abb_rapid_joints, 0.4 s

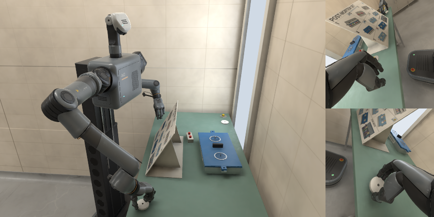R joints 45 93 -90 107 143 -26 -92, 371 -363 25, -1 0 -100, 39 92 0, 49, tips 16 13 123, 26 77 125, 6 79 124, -13 41 63. L joints -66 11 29 136 78 -73 -83, 113 378 63, 0 0 -100, -71 71 0, 19, tips 17 -29 123, 25 -65 124, 6 -64 124, -13 -40 67. Torso joints 800. Base. Camera 759 -1022 810, -36 84 -40, 92 39 -1
T_ROB_R: MoveAbsJ [44.8,92.8,-90.4,107.2,143.1,-25.5,-92.3], vmax, fine, tool0;
T_ROB_R: g_MoveTo 48.6;
T_ROB_R: Set_thumb [15.9,12.9,123.4];
T_ROB_R: Set_index [26.3,77.3,124.5];
T_ROB_R: Set_middle [5.6,78.7,124.4];
T_ROB_R: Set_ring [-13.3,41.1,62.5];
T_ROB_L: MoveAbsJ [-66.4,10.9,29.1,136.1,77.9,-73.4,-82.5], vmax, fine, tool0;
T_ROB_L: g_MoveTo 18.9;
T_ROB_L: Set_thumb [16.5,-29.2,122.9];
T_ROB_L: Set_index [25.1,-64.9,124.2];
T_ROB_L: Set_middle [5.6,-64.4,124.3];
T_ROB_L: Set_ring [-13.1,-40.1,66.5];
Set_torso [800.2];
Set_base [0.0,0.0,0.0];

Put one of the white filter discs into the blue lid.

T_ROB_R: MoveAbsJ [46.2,95.7,-90.3,110.1,141.6,-26.3,-89.9], vmax, fine, tool0;
T_ROB_R: g_MoveTo 34.0;
T_ROB_R: Set_thumb [15.7,16.8,122.8];
T_ROB_R: Set_index [26.1,75.4,124.3];
T_ROB_R: Set_middle [5.6,76.3,123.7];
T_ROB_R: Set_ring [-13.2,41.1,62.4];
T_ROB_L: g_MoveTo 19.1;
T_ROB_L: Set_thumb [17.2,-29.1,122.9];
T_ROB_L: Set_middle [5.6,-64.5,124.3];
T_ROB_L: Set_ring [-13.1,-39.9,66.5];
